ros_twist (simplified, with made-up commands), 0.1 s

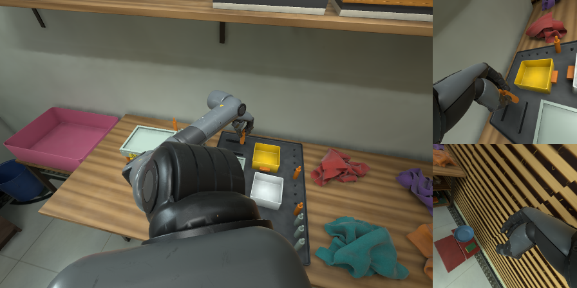R 380 -562 336, 0 3 -100, 100 6 0, 28, tips 17 24 124, 25 69 125, 6 68 125, -13 41 67. L 285 710 150, 2 3 -100, -92 -40 -3, 8, tips 17 -36 123, 25 -61 124, 6 -60 123, -14 -43 57. Base. Head 80 45. Camera 64 80 749, 12 69 -71, 99 -17 0

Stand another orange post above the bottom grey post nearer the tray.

right_twist: {linear: {x: 0.000, y: 0.000, z: 0.000}, angular: {x: 0.00, y: 0.00, z: 0.00}}
right_gripper: {position: 0.027}
right_thumb: {thumb_x: 0.000, thumb_y: 0.000, thumb_z: 0.000}
right_index: {index_x: 0.000, index_y: 0.000, index_z: 0.000}
right_middle: {middle_x: 0.000, middle_y: 0.000, middle_z: 0.000}
right_ring: {ring_x: 0.000, ring_y: 0.000, ring_z: 0.000}
left_twist: {linear: {x: -0.206, y: 0.118, z: 0.009}, angular: {x: 0.04, y: -0.02, z: 0.27}}
left_gripper: {position: 0.000}
left_thumb: {thumb_x: 0.000, thumb_y: 0.000, thumb_z: 0.000}
left_index: {index_x: 0.000, index_y: 0.000, index_z: 0.000}
left_middle: {middle_x: 0.000, middle_y: 0.000, middle_z: 0.000}
left_ring: {ring_x: 0.000, ring_y: 0.000, ring_z: 0.000}
cmd_vel: {linear: {x: 0.000, y: 0.000}, angular: {z: 0.00}}
head: {pan: 0.00, tilt: 0.00}
